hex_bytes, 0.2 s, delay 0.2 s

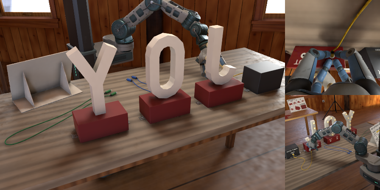R 350 539 1166, 29 76 -59, 87 -46 -17, 17, tips 0 -21 158, 22 0 158, 0 15 155, -14 0 155. Base. Camera 599, -1 47 88, 100 3 0

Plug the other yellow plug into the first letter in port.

82B7E479A800800800B6C8007AF80485F8007FA80088880176D800801800800800
